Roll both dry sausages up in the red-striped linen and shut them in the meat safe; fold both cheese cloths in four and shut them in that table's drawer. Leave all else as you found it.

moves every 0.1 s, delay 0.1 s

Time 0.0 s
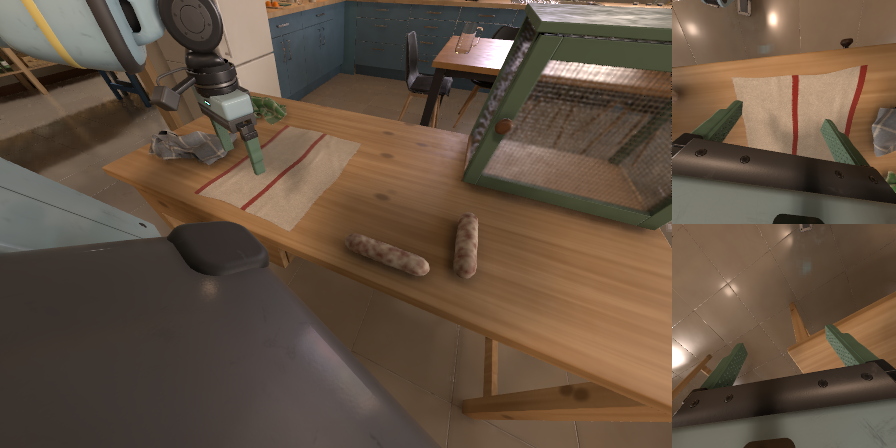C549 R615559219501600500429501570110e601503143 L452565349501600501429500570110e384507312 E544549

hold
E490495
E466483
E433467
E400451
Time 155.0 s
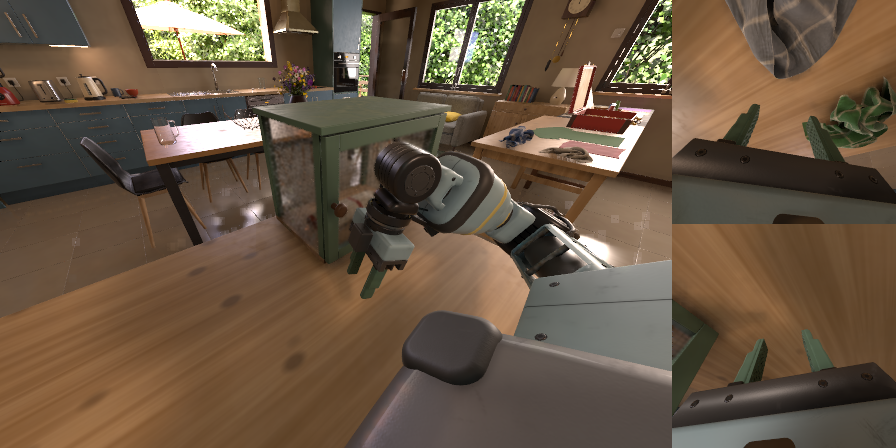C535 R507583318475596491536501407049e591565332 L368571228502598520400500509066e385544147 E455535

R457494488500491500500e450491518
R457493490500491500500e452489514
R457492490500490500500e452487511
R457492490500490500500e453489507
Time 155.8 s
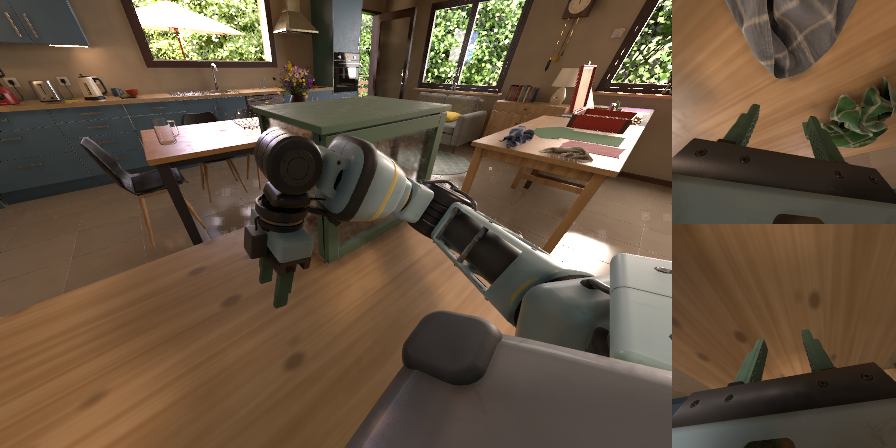C535 R470576309479597485560500420049e549558342 L368571228502598520400500509066e385544147 E455535

R461493491500492500500e462487494
R467494493500493500500e470484494
R476495495500495501500e479489495
R485497497500497501500
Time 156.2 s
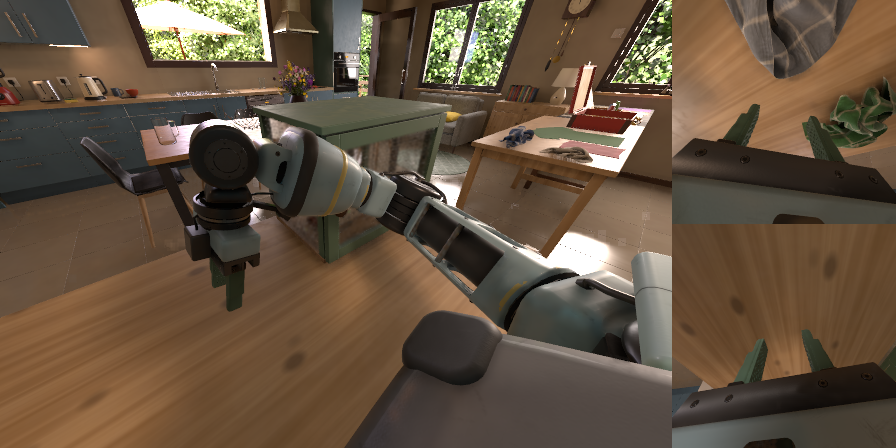C535 R454574305482597483569500428049e532553340 L368571228502598520400500509066e385544147 E455535

R492499498
hold
R500500500
hold
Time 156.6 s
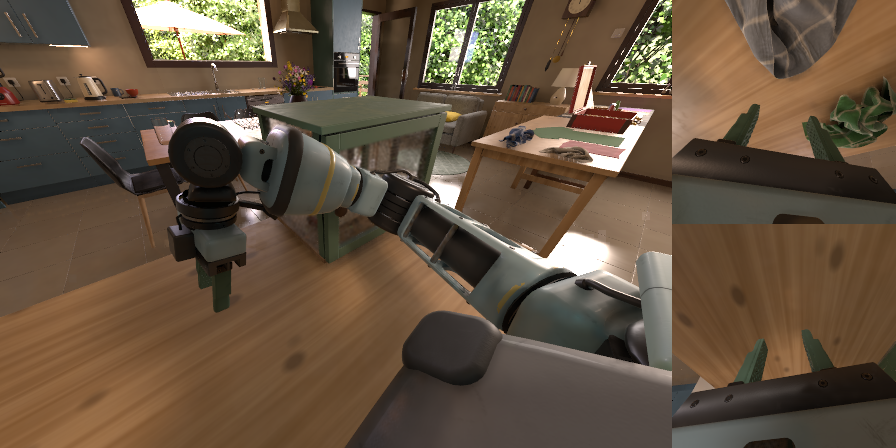C535 R451573305481597482571501429049e528551338 L368571228502598520400500509066e385544147 E455535

hold
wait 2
B499503500
B497507499
B496511498
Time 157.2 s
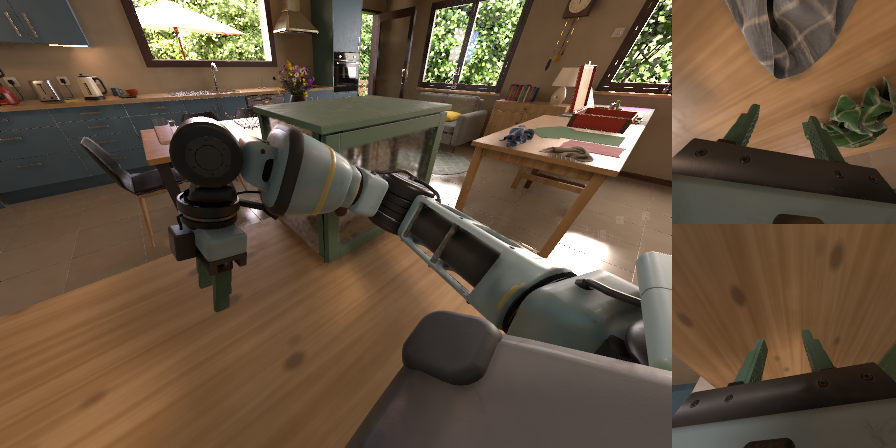C535 R451573305481597482570501429049e528551338 L368570228502598520400500509066e385544147 E455535

B495514498
B494518498
B493521497
B492524497
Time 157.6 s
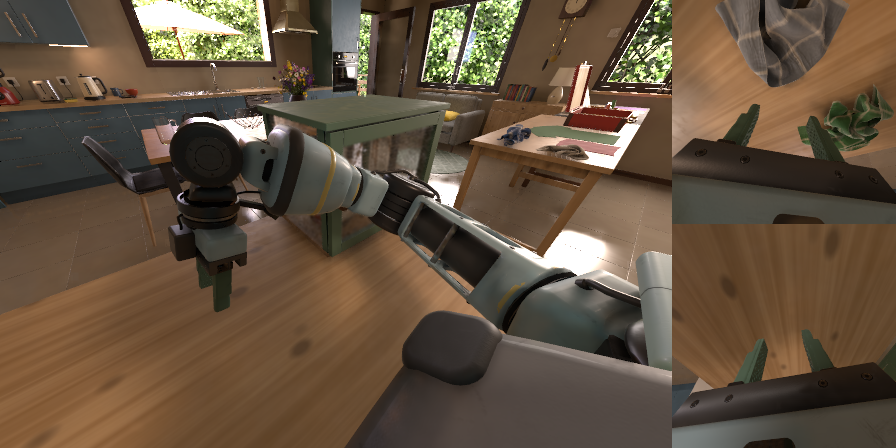C535 R451573305481597482570501429049e528551339 L368570228502598520400500509066e386544148 E455535

B491527497
B491530496
B490532495
B489534495
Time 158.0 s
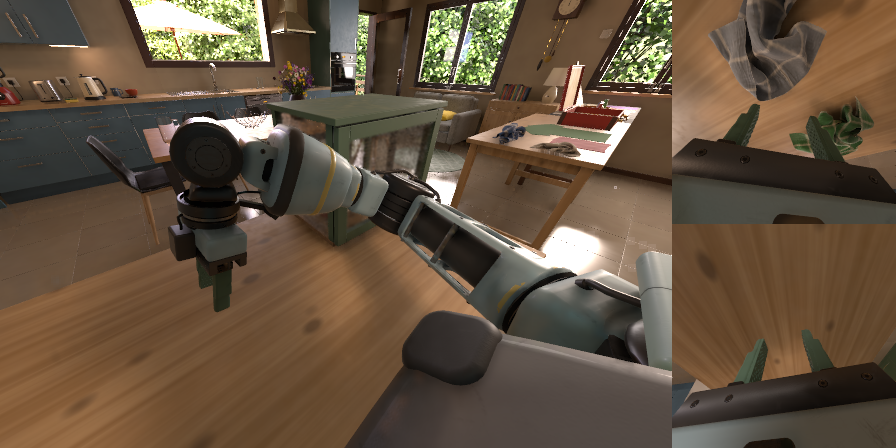C535 R451573305481597482570501429049e528551340 L368571228502598520400500509066e386544148 E455535

B488536495
B488537495
B488538495
B487539495
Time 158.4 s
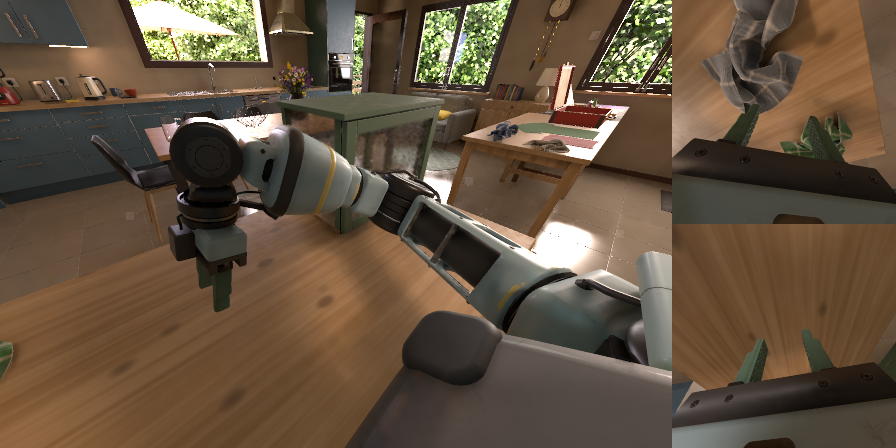C535 R451573305481597482570501429049e529551341 L368571228502598520400500509066e386544149 E455535

B487539495
B487539495
B487539495
B488537495
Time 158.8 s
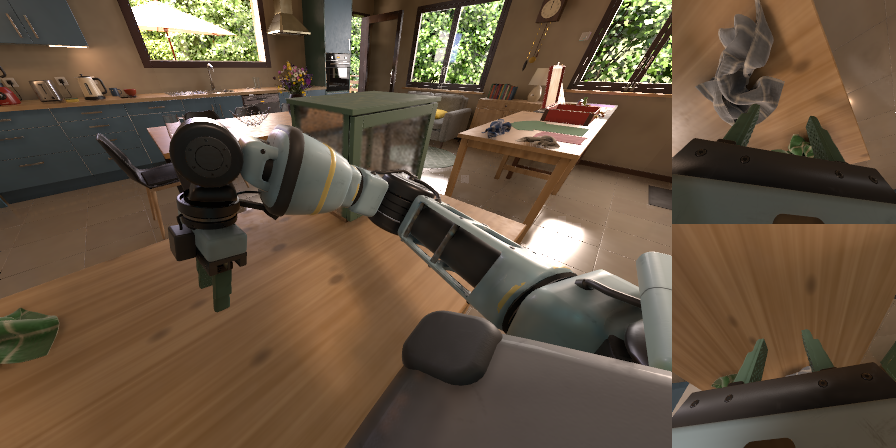C535 R451573305481597482570501429049e529551341 L368571228502598520400500509066e386544149 E455535

B488536495
B489535496
B489533496
B490531496
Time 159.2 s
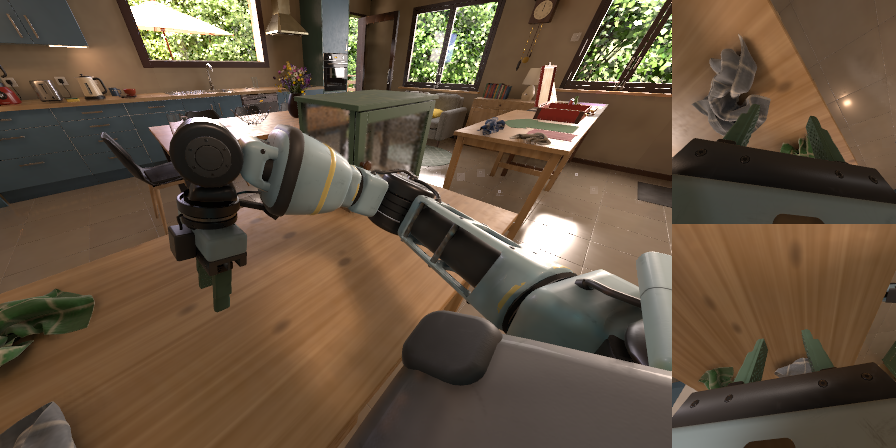C535 R451573305481597482570501429049e529551340 L368571228502598520400500509066e386544149 E455535

B491528496
B492525496
B493522497
B494519498
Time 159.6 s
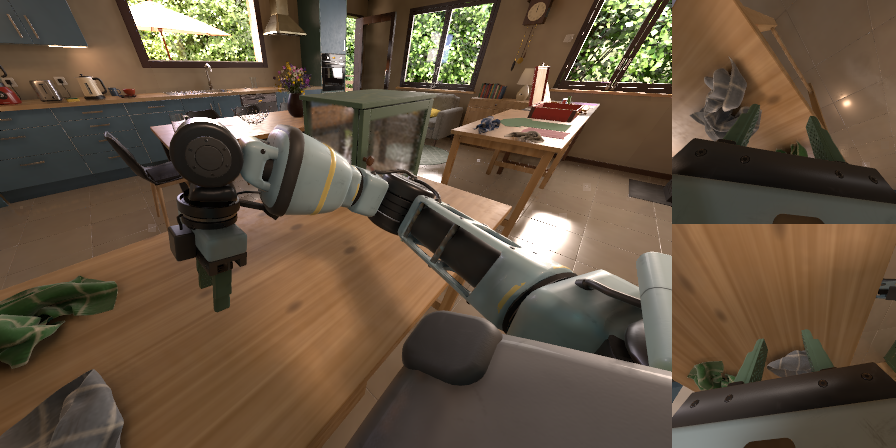C535 R451573305481597482570501429049e528551340 L368571228502598520400500509066e386544148 E455535

B495516498
B496512498
B497508499
B498505500
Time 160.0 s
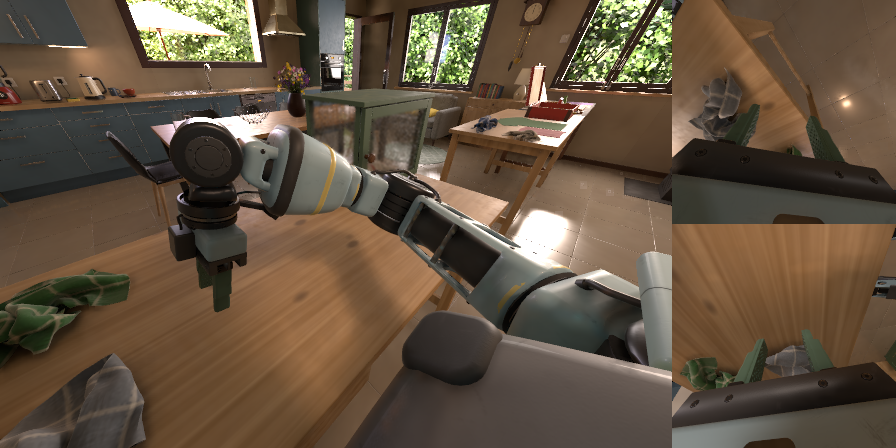C535 R451573305481597482570501429049e528551339 L368571228502598520400500509066e386544148 E455535

hold
hold
hold
E501500
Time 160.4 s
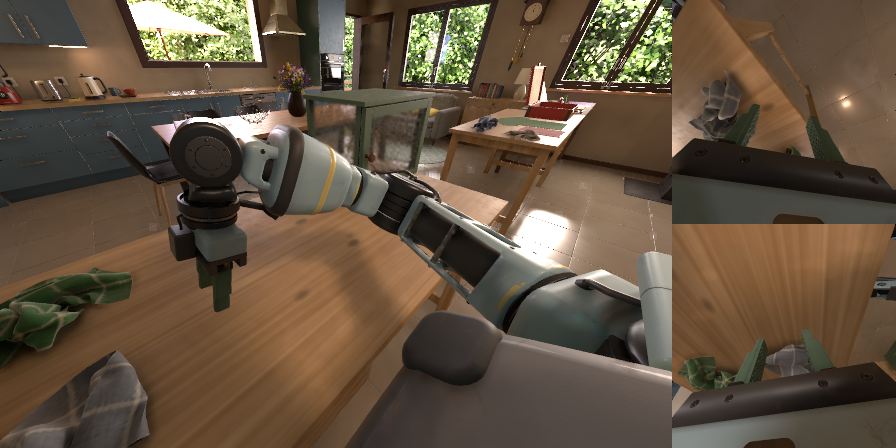C535 R451573305481597482570501429049e528551338 L368571228502598520400500509066e385544147 E455535

E515504
E541513
E576524
E607533
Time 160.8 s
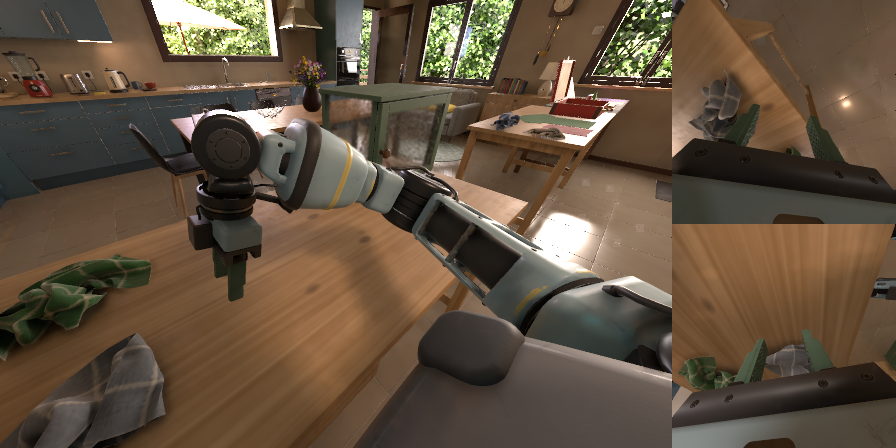C537 R459572309480597484563501423049e538551336 L369570240504598520402500518066e378543158 E460537

E629540
E637542
E629540
E607533
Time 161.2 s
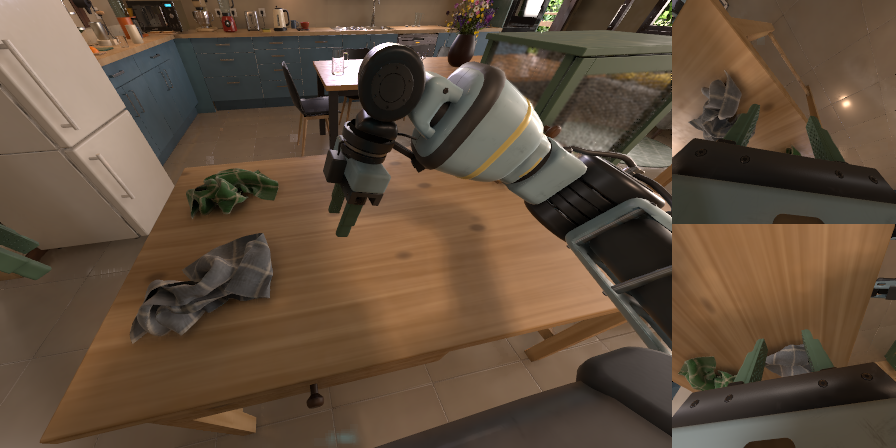C546 R506569320474597497515501401049e588547302 L394566307514598515425500566066e360539231 E491546

E574523
hold
hold
hold
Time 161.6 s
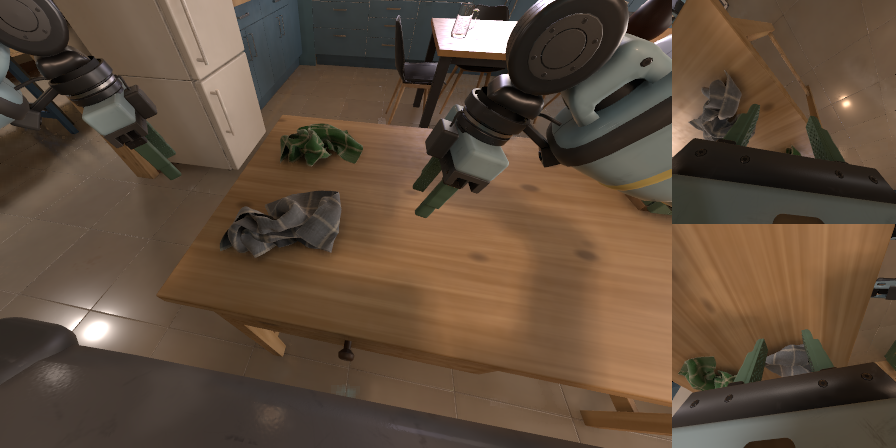C552 R534567314475597505483501401049e606545271 L423564337518598510449500586066e368537276 E509552

hold
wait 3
R497501500 L502501498500498500500
R493503499 L504503496500496500495
R487506498 L506505492499494501500
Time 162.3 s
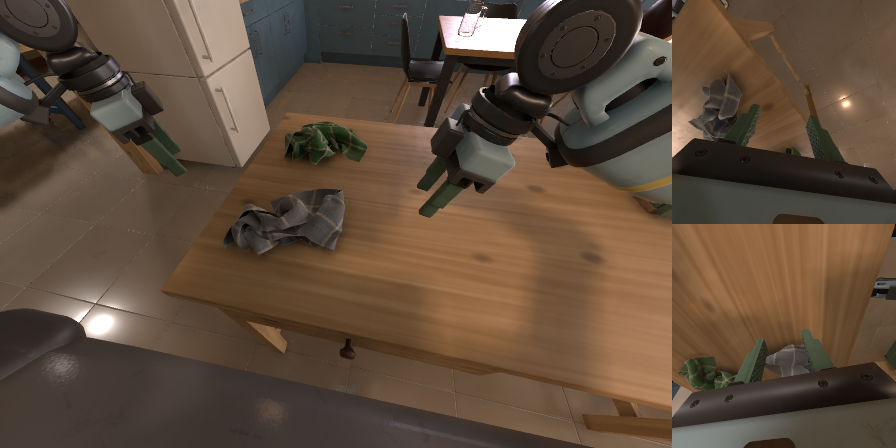C552 R535567314475597505482501402049e607545271 L425564338518598510449500586066e368537277 E510552

R482508498500500499497 L508507489498491502494
R476510497 L511509486498488502500
R472512496499500499496 L514511484498486502495
R470513496499500499500 L515512482498485502500
